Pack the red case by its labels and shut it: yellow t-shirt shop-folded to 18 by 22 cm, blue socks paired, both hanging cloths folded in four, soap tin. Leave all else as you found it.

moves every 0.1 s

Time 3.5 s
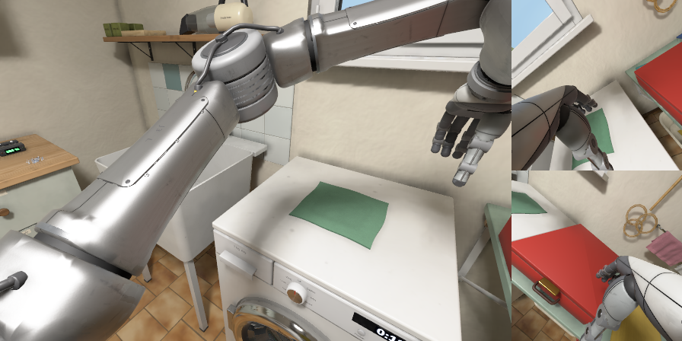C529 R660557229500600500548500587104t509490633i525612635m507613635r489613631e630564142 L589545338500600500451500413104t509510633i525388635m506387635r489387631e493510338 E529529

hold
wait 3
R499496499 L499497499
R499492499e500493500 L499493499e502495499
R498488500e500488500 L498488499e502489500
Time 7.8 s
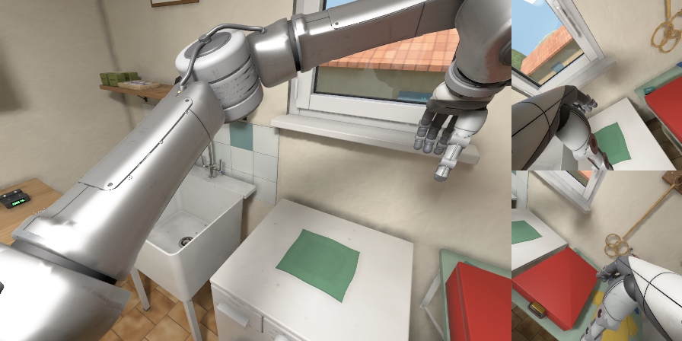C529 R660557242500600500541500591104t509490633i525612635m507613635r489613631e636564153 L579545345500600500459500409104t509510633i525388635m506387635r489387631e484510337 E524529

E403503
E377504
E356505
E342505
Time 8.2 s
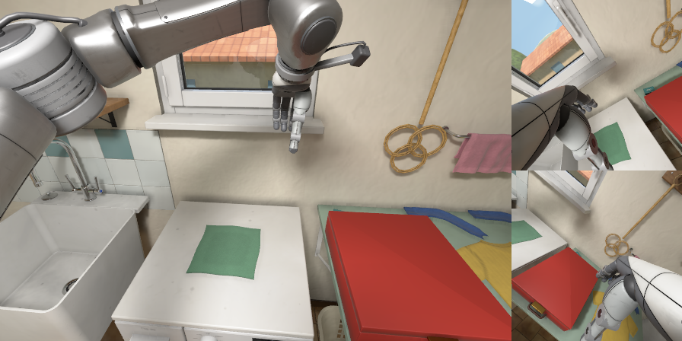C530 R629557320500600500490500599104t509490633i525612635m507613635r489613631e654563232 L508545369500600500510500401104t509510633i525388635m506387635r489387631e429509314 E494530

E337505
E340505
E352505
E372504
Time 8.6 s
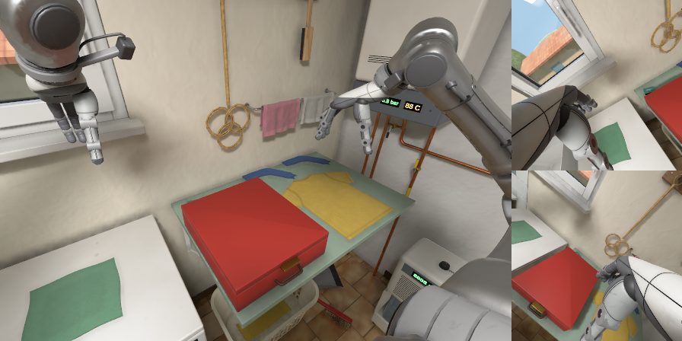C531 R542556380500600500430500571104t509490633i525612635m507613635r489613631e616563327 L417544343500600500570500429104t509510633i525388635m506387635r489387631e389509251 E455531

E398503
E430502
hold
hold
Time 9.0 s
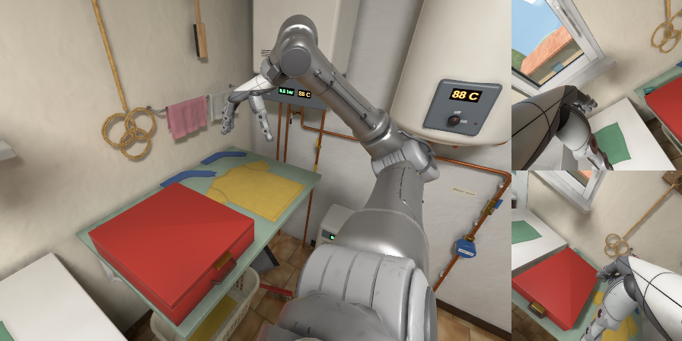C531 R494556386500600500412500547104t509490633i525612635m507613635r489613631e580562357 L386544313500600500588500453104t509510633i525388635m506387635r489387631e386509217 E438531

hold
hold
hold
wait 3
L504501500502500498500
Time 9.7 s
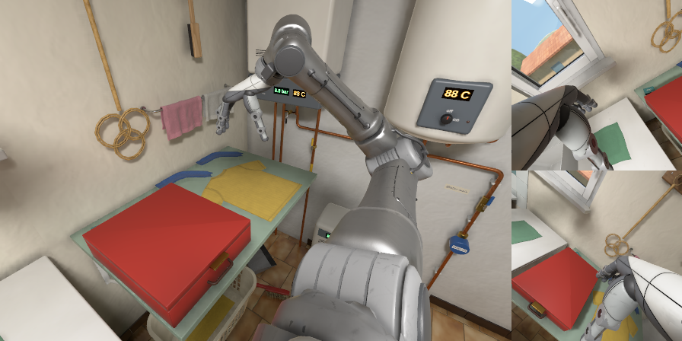C531 R492556386500600500411500546104t509490633i525612635m507613635r489613631e579562358 L385544312500600500589500454104t509510633i525388635m506387635r489387631e387509216 E437531

L510504503504501494500
L517508507508501489500e495510500
L524510511511501483500e493514499
L532509513514500476500e490520498
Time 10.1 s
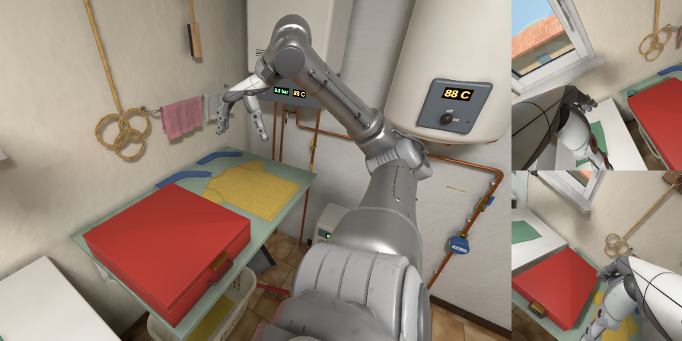C531 R492556386500600500411500546104t509490633i525612635m507613635r489613631e579562358 L394548317520597512587488452104t509510633i525388635m507387635r489387631e384513215 E437531

L540505514516499470500e488526497
L545499514518497463500e486531495
L548489513519494455500e485536493
L547475510519491447500e485541491
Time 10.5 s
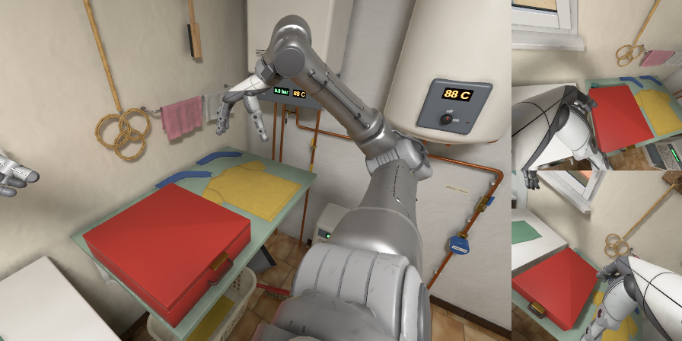C532 R492556386500600500411500546104t509490633i525612635m507613635r489613631e579563358 L416545324567565537573454450104t509510633i525388635m506387635r489387631e379525212 E437531

L538461505518489441500e485546488
L523447500516487434500e486550486
L503437494512486427500e488553484
L478435488508486421500e490556482
